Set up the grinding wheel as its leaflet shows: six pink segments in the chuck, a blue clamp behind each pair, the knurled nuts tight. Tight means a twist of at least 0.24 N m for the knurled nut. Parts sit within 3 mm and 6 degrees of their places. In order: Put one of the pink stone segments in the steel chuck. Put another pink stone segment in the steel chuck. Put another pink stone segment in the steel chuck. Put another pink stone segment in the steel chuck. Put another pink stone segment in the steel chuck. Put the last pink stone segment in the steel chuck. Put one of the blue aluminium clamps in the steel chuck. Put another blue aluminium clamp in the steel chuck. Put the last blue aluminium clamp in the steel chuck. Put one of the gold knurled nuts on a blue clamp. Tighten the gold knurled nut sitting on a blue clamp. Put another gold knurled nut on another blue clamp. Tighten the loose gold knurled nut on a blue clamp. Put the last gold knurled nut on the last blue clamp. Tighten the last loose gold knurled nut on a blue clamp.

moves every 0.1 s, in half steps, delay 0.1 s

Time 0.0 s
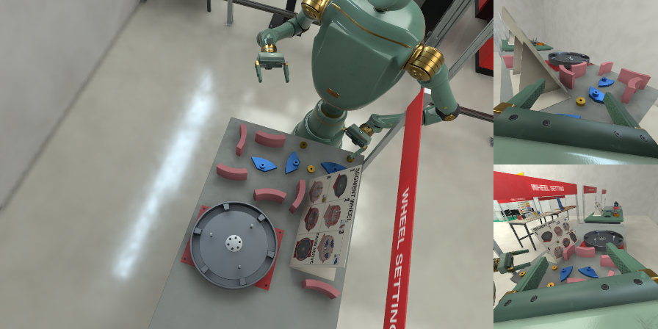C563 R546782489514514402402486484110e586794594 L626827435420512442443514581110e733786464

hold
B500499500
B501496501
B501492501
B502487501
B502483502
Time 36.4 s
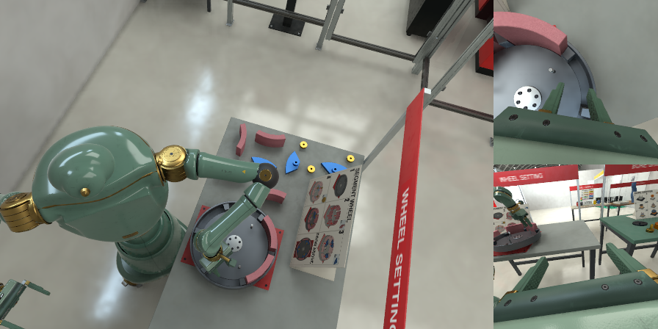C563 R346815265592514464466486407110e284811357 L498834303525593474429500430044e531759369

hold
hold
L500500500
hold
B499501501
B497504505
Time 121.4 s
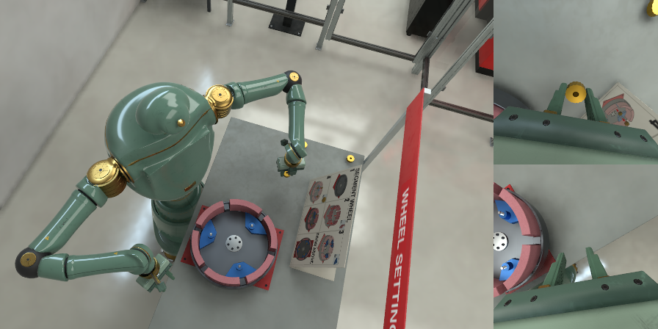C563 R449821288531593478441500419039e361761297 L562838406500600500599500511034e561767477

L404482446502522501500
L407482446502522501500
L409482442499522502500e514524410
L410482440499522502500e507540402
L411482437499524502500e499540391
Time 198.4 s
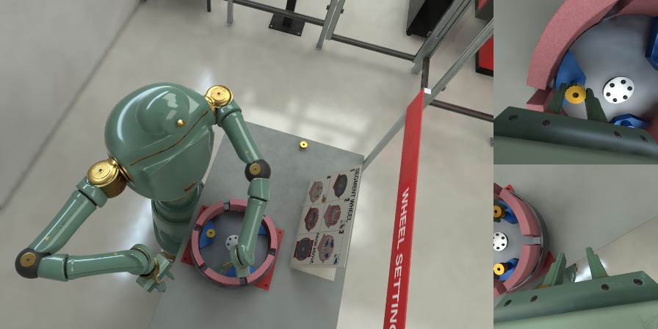C563 R449821288531593478441500419039e361761297 L515844309500600500490500600035e526768378

L499500502500604500500
L499500502500568500500
hold
hold
hold
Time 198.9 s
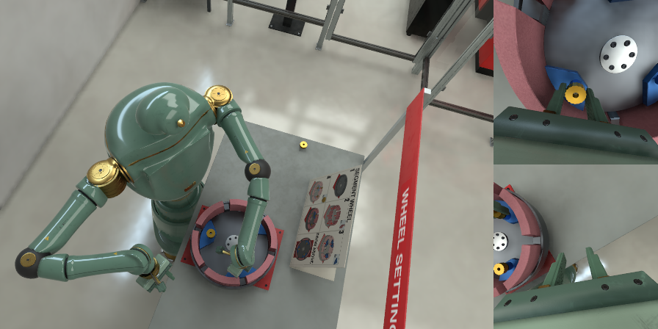C563 R449821288531593478441500419039e361761297 L515844309500600500557500582035e526768377

L499500502500522500500
L499500502500538500500
L499500502500528500500
hold
hold
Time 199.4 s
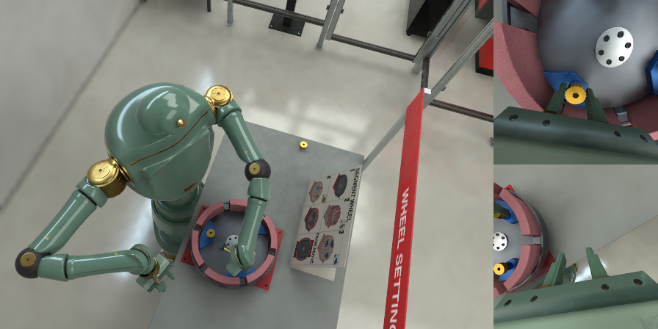C563 R449821288531593478441500419039e361761297 L514844309500600500571500571035e526768377

L500500500500502500511
hold
hold
hold
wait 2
L501472503498498499500
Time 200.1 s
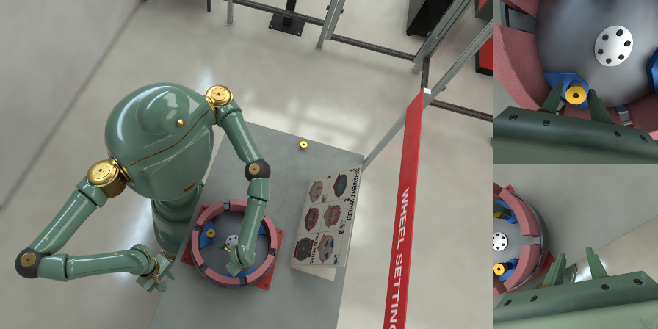C563 R449821288531593478441500419039e361761297 L514844309500600500572500569046e526768377

L503444506498496499500e522468510
L510424519500488500500
L517418536502478501514
L530434559502464501500
L542458579500452500500
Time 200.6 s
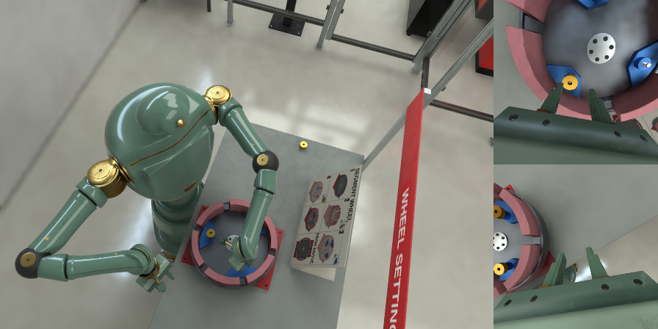C563 R449821288531593478441500419039e361761297 L517829313500600500565500576059e533757382

L548482589500444500500
L547502591502442501500
L548510593502442501500
L548512596502442501500
L548514593502442501500
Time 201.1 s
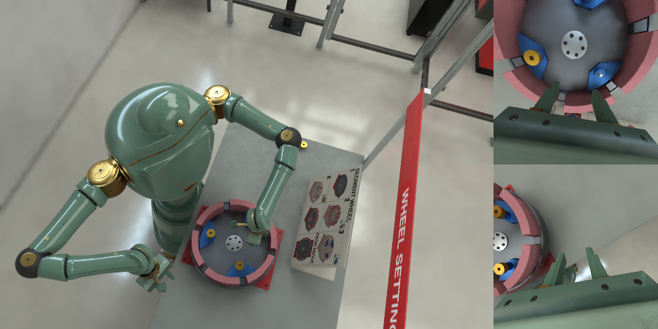C563 R449821288531593478441500419039e361761297 L529825337501600499519501598060e553751403

L548516593502442501500
L549516594502440501500
L548514592502442501500
L548514593502442501500
L548514593502442501500
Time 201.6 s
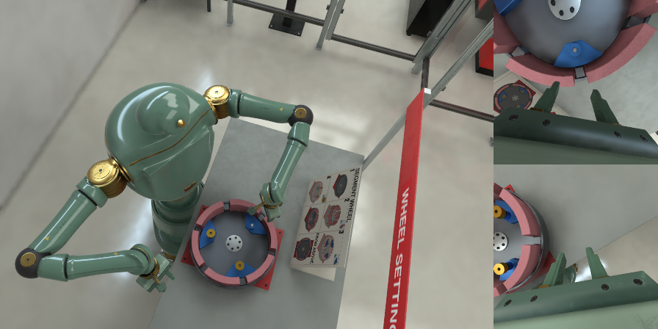C563 R449821288531593478441500419039e361761297 L542829362500600499464501593060e565753428

L546514593502442501500
L548514593500442500500
L547514591500444500500
L547514591502442501500
L548514589502442501500
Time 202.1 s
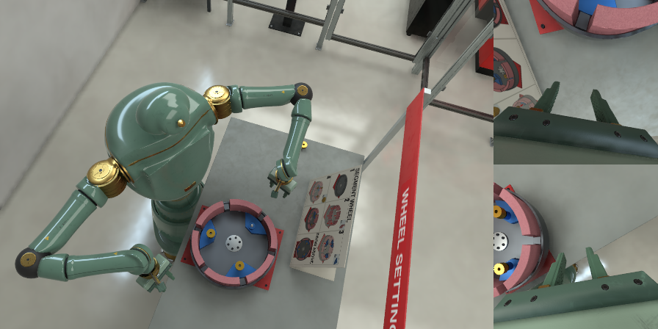C563 R449821288531593478441500419039e361761297 L556833388500600499420500560060e567757457

L547514591501444498500
L548514593501442498500
L548514592502444501500
L548514592502444501500
L548512589501442498500
